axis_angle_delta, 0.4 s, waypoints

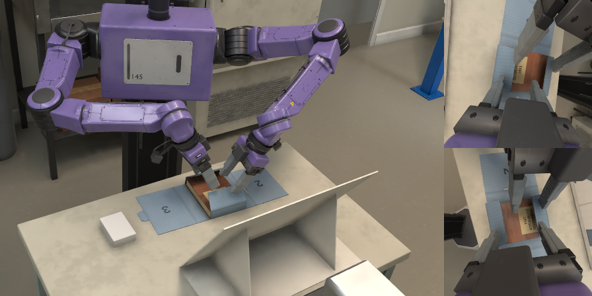R 448 127 74, -2 45 -89, 92 35 16, 85. L 460 195 69, 3 -44 -90, -92 -36 15, 56. Camera 1600 -55 1010, -80 15 -58, 11 99 10

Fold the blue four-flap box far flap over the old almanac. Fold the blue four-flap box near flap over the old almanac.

right position: 1.0 0.4 -2.8; rotation: -0.37 0.93 0.01 8.9
left position: -0.9 -0.4 -2.2; rotation: 0.33 -0.94 -0.06 8.7; gripper: 5.6
